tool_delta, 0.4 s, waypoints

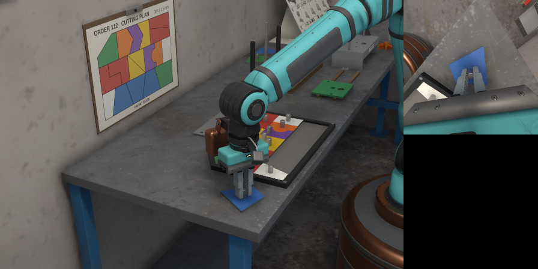R 74 664 1046, 0 100 0, -87 0 -49, 13. Base. Camera 1465, -2 44 90, 100 4 0

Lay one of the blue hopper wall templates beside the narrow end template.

R500500470500500499487 B500500500
